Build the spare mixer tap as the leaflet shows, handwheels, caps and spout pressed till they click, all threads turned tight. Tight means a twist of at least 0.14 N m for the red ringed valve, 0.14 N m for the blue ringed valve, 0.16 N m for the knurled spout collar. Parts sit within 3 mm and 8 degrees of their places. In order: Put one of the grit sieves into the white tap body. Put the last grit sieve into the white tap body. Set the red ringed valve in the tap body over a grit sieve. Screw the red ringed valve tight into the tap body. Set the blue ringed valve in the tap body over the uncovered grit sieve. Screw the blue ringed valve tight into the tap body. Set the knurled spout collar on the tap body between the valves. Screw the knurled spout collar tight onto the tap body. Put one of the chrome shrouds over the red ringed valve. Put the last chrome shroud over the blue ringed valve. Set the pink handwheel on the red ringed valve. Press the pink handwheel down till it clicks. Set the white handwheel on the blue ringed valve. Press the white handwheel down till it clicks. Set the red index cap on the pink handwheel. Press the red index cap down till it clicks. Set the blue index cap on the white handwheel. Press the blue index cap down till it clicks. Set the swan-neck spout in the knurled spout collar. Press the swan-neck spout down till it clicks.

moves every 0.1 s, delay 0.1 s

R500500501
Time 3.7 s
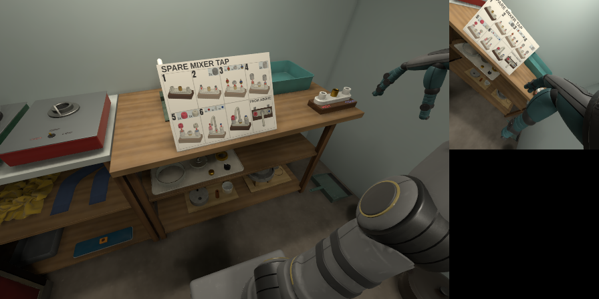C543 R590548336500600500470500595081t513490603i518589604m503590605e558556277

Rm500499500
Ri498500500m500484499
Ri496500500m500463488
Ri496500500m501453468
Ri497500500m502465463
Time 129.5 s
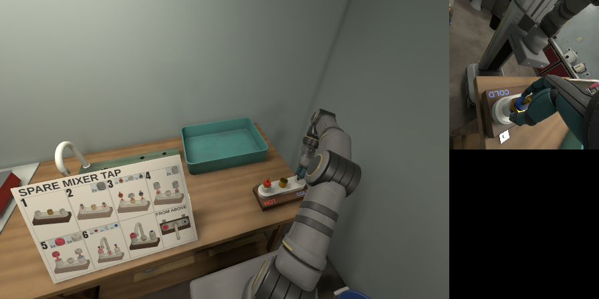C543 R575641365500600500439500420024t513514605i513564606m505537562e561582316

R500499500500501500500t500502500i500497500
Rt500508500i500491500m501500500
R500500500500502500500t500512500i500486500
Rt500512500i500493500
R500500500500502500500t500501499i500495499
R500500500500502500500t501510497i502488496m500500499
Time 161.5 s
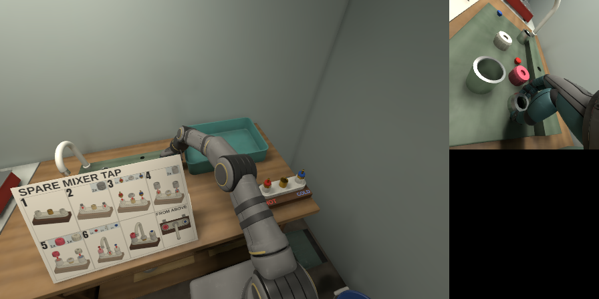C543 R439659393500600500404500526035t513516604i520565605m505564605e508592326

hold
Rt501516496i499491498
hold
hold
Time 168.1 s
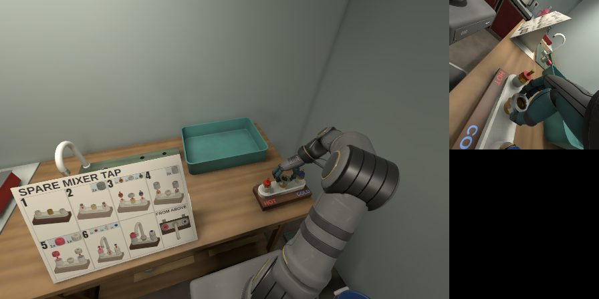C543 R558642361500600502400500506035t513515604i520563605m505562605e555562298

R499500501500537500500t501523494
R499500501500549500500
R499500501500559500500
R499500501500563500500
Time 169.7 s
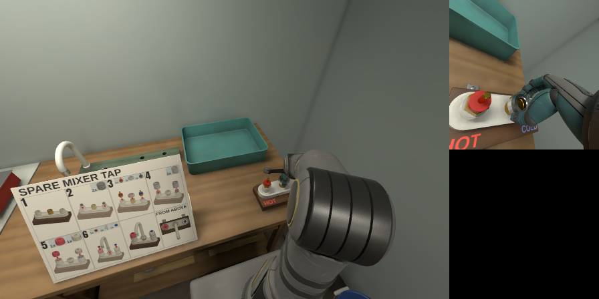C543 R557643360501600499542501591034t511515604i520563605m505562605e531549276

R499500502500531499500
R499500502500539499500
R499500502500549499500
R499500503501559499500
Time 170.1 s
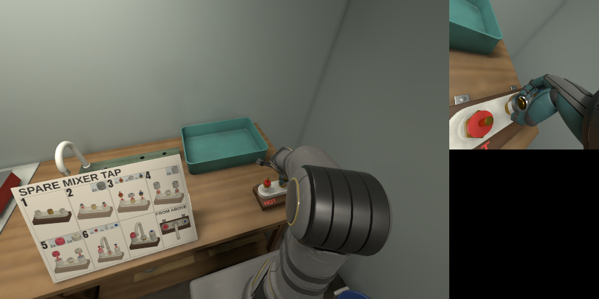C543 R558643360500600498576501565034t511516604i520563605m505563605e532550279

R499500503501564499500e525513542
R499500503500566499500
R500500502500567500500
R500500502499567500500t507522495
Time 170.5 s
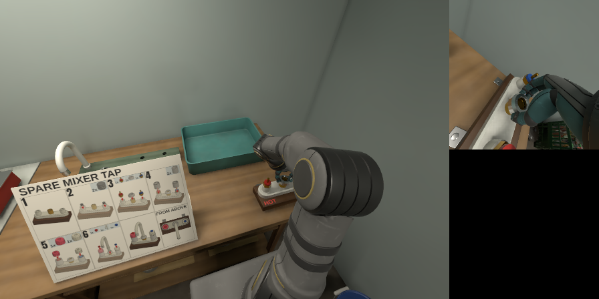C543 R558643360499600499600501496035t511516604i520563605m505563605e540554293

R500500502499566499500
R500500502499565499500
R500500502499564499500e514528535
R500500502499557500500
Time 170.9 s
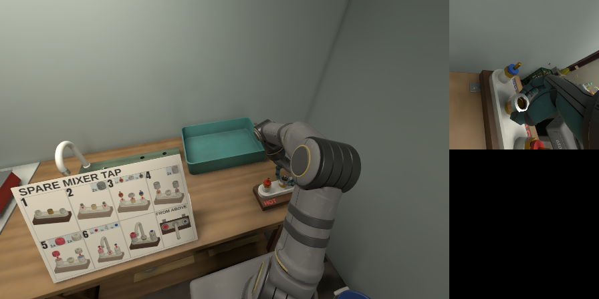C543 R558643360499600499570500428035t513516604i520564605m505563605e544563307

R500500502499547500500
R501500502500533500500e501512513
hold
R501500502500508500500t502521494i499488498
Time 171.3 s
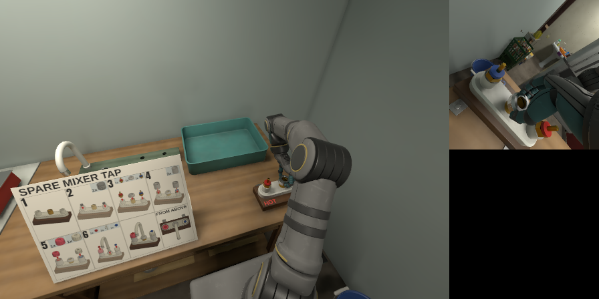C543 R557643360499600500532500405034t514517604i520564605m505563605e546568312

hold
hold
hold
R500500501
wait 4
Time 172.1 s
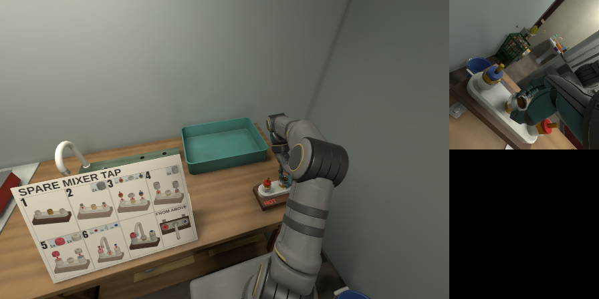C543 R557643360498600500530500405035t513517604i520565605m505564605e546568312

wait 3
Rt501515497i499491499m500491498
R501500501500499500500t500504500i500497500m500497500
R501500501500498500500t500499500i500501500m500501500
Rt500499500i500501500m500501500
R501500501500498500500t500499500i500502500m500502500
R501500501500496500500t500498500i500502500m500502500
R500500501500488500500t500492500i500506500m500506500
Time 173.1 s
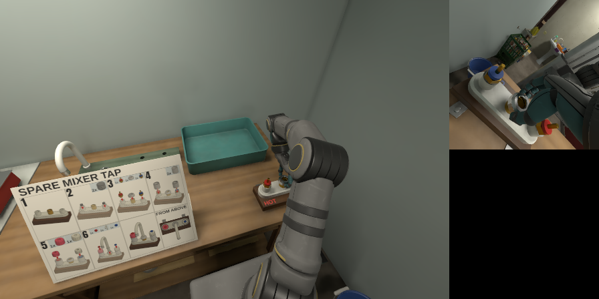C543 R558643360498600500532500405039t513514604i520567605m505566606e546568312

R500500501500476500500t500492500i500507500m500508500
R500500500500460500500i500503500m501505500
R500500500500447500500
R499499500500438500500e489474468
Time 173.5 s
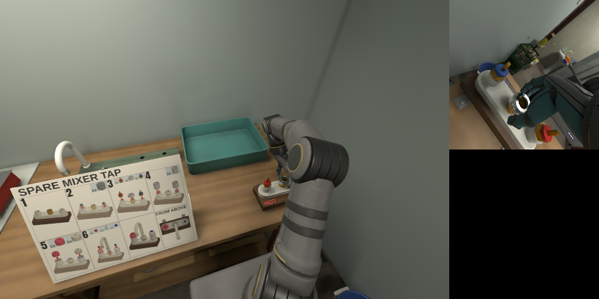C543 R558643361498600499566500425053t513507605i520572605m505573606e543564308

R499499500500434500500m500499500
R500499500500432499500
R500499500500431499500
R499499500500430499500
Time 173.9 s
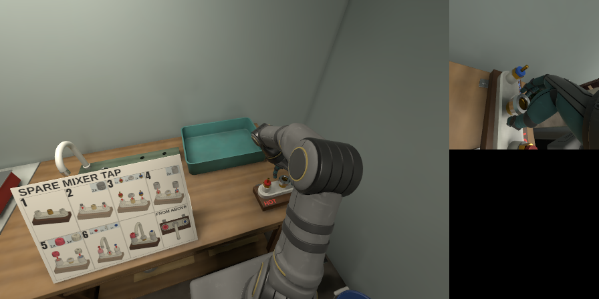C543 R558643361499600499599500483053t513506604i520572605m505572606e538555294

R499500500500431500500
R499500500500433500500
R499500499500437501500
R499500500500447500500
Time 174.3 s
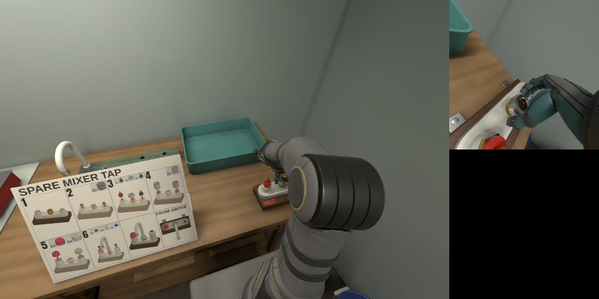C543 R558643361501600498581501559053t513506604i520572605m505572606e532550279

R500499501501460500500
R500499502501470500500
R501499501501475500500
R501499501500477500500
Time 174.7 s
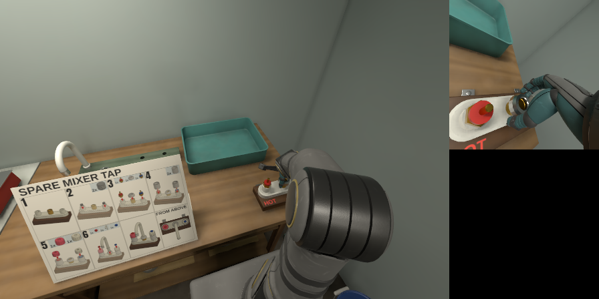C543 R557643360501600499546501589053t513506604i520572605m505572606e531549276

R501500501500478499500
R501500501500477499500
R500500501500474500500
R500499501500471500500
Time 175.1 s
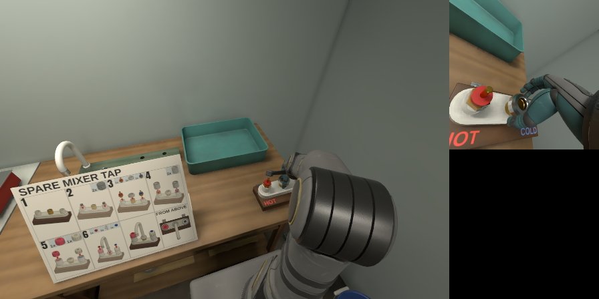C543 R558643360502600499521501598053t513506604i520572605m505572606e532549276

R499499502501467500500
R500499502501456500500
R500500502501444500500
R500499502501435501500
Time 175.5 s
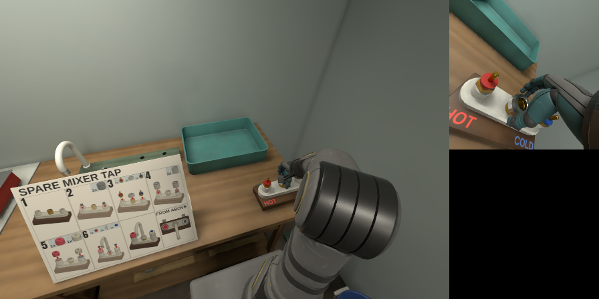C543 R558643360502600499479501598053t513506604i520572605m505572606e537550281

R500500501501431501500e537516534
R501500500500430500500
R501500499500430500500
R501500499500431500500
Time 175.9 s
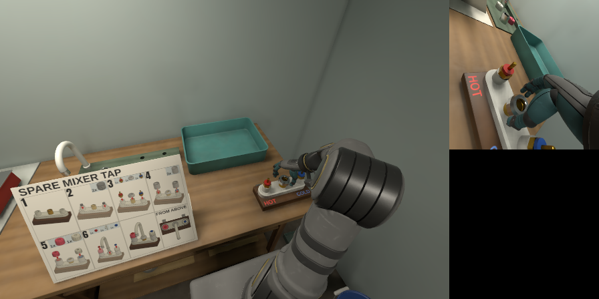C543 R557643361501600502411500545053t513506604i520572605m505572606e549556292

R500500499499431500500
R500500500499431500500
R500500500499431500500
R500500501499433500500
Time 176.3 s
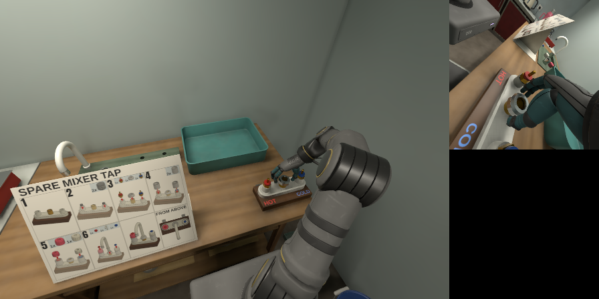C543 R557643360500600502403500476053t513506604i520572605m505572606e555566304

R500500501500436500500
R500500501500445500500
R500499500500457500500
R500499500499474500500
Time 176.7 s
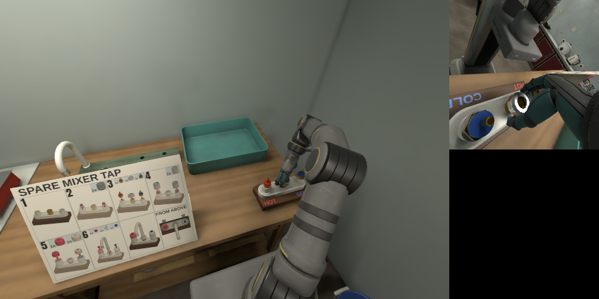C543 R558643361499600501443500418053t513506604i520572605m505572606e553571312

hold
R499500500500496500500
hold
hold
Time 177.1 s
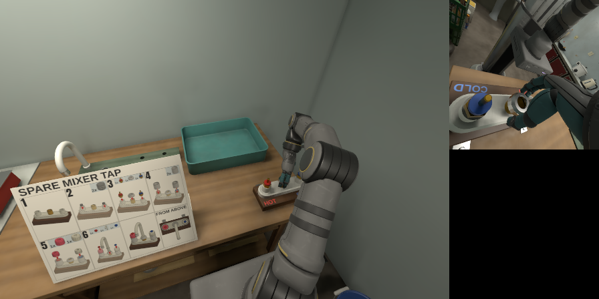C543 R557643360498600501457500410053t513506604i520572605m505572606e552572313

hold
Rt500506500i500495500m500494500
R500500500500501500500t500511500i500489500m500489500
R500500500500502500500t500512500i500488500m500488500
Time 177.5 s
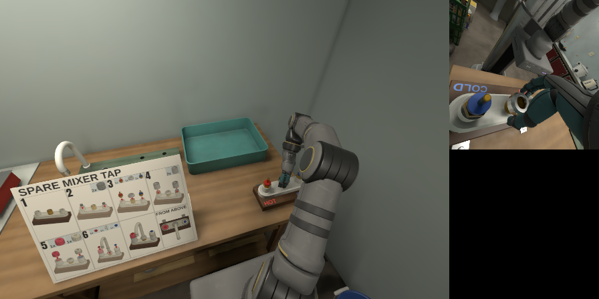C543 R557643360498600501457500410043t513511605i520567606m505567606e552572312

Rt500510500i500495500m500494500
R501500501500502500500t500499499i499499499m500499499
Rt501507499i499495499m500495498
R500500501500502500500t501516497i499490498m500491497
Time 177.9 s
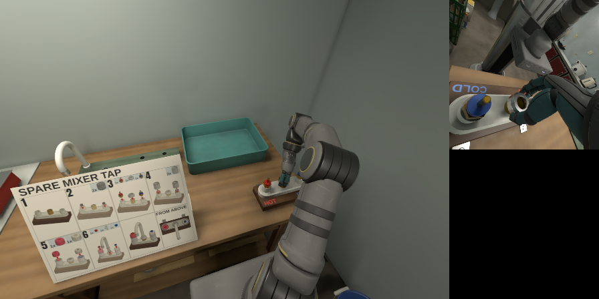C543 R558643360498600501455500411037t513515604i520565605m505564606e553572312

R500499501500503500500t502521495i499487498m500488496
R500499501500511500500
R500499501500522500500t502521495i498487498m499487497
R500500500500537500500t502520495m499487496
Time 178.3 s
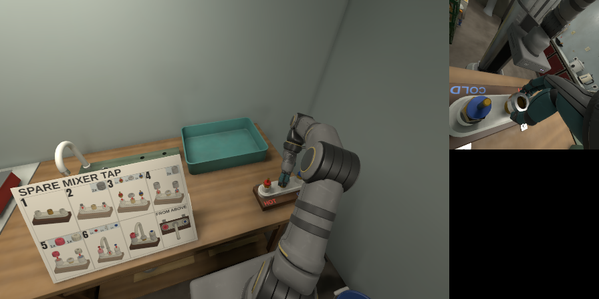C543 R557643361498600501446500416034t513516604i521564605m506563605e553571312

R500500500500550500500
R500499500500559500500
R500499501500564500500
R500499501500566500500
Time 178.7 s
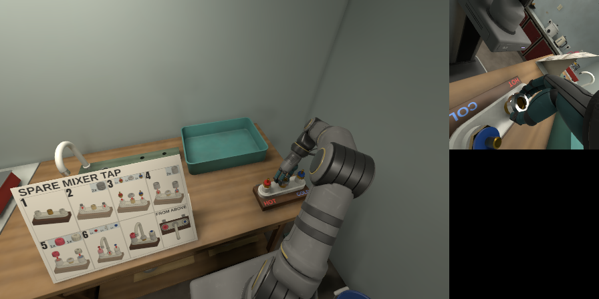C543 R557643361500600502407500464034t513515604i520563606m505562605e555566305

R500499501500566501500
R500500500500566501500
R500499500500566501500t502522494m500490497
R499499500500566500500
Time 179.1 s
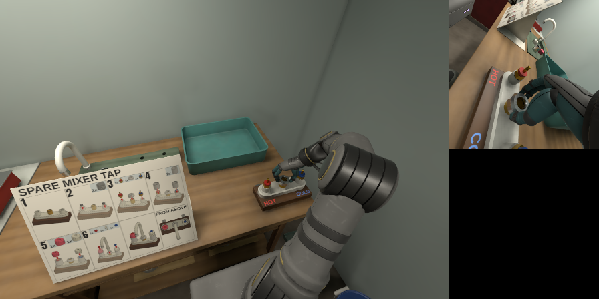C543 R557643361501600501408500539035t512514604i520562606m505561605e550557293

R499499501500566500500
R499500501500566500500
R499500501500565500500
R499499500500556500500
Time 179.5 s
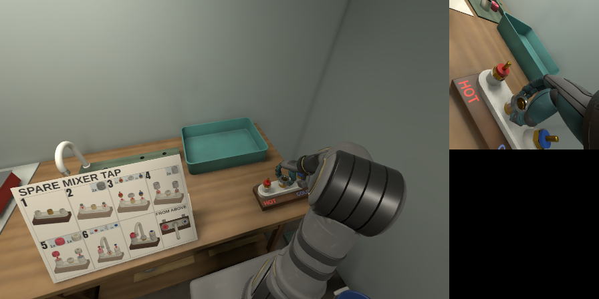C543 R558643361501600500462500592035t511514604i520562606m506561605e539551282

R499499500500546500500
R499500500500538500500
R499500501500532499500t505523495
R498499501500527499500
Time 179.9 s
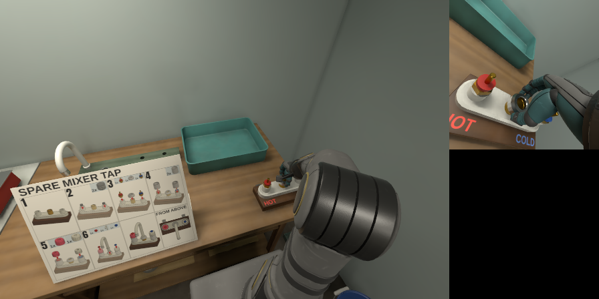C543 R558643360501600499511501599034t511515604i520563606m506562605e533549276

R498499502500523499500
R497500502500521500500
R498500502500520500500
R498500502500521500500
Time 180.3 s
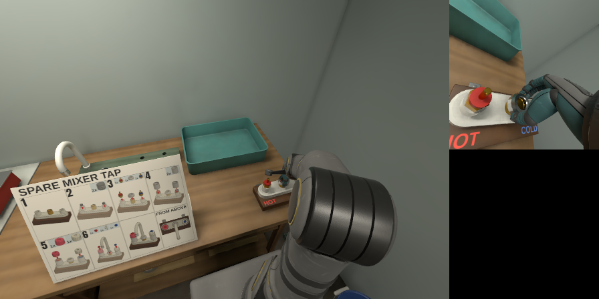C543 R558643360500600499537500593035t511515604i520563606m505562605e531549276

R498500501499527499500
R499500502499535499500
R499499502500543498500
R499499503500552498500t507521494m499487496
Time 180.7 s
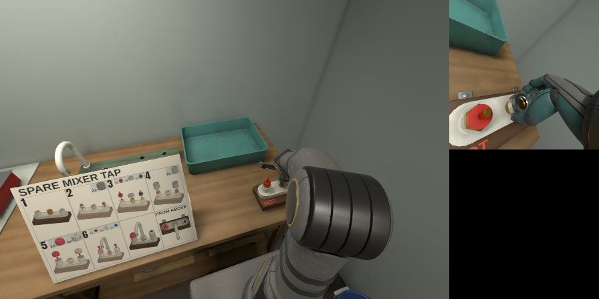C543 R558643360499600498569501573034t511516604i520563606m505563605e531549278

R499499503500559498500
R499499503500564499500e520514544
R499499503499566499500
R499499503499566499500
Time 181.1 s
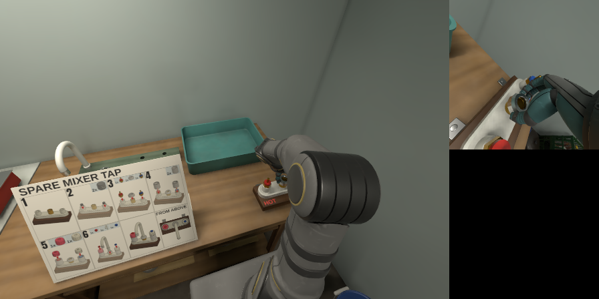C543 R558643360499600499599501510034t513515604i519563606m504562605e537553290

R499499503499566499500t504522495m500489497
R499499503499566499500
R500500503499566500500
R500500503499564500500e515528535
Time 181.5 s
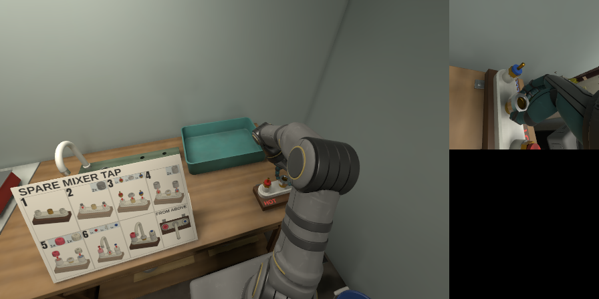C543 R558643360499600500579501438034t513516604i519563606m504562605e541561305

R500500503499560500500
R500500502499550500500
R501499502499538500500e503514514
R501499502499522500500
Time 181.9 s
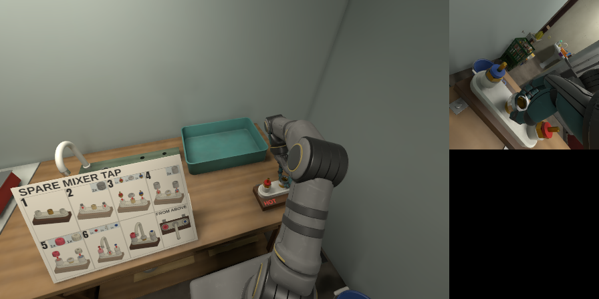C543 R557643360498600500525500403034t514516604i520564606m504562605e545568312

hold
Rt502521495i499487497
hold
hold
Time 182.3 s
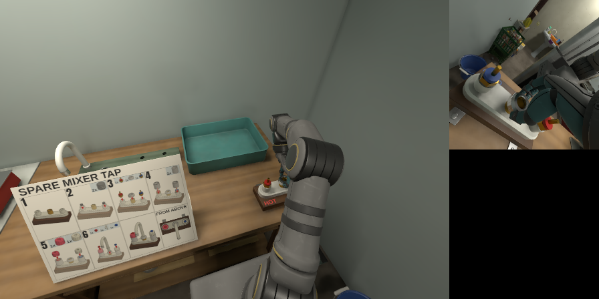C543 R557643360498600500519500402034t513516604i520564606m504562605e544569313

Rt501514497i500491498m500492498
R501500502500498500500t500503500i500498500m500498500
Rt500499500i500501500m500501500
Rt500499500i499501500m500501500
R501500502500498500500t501498500i500502500m500502500
R500500501500496500500t501497500i500502500m500502500
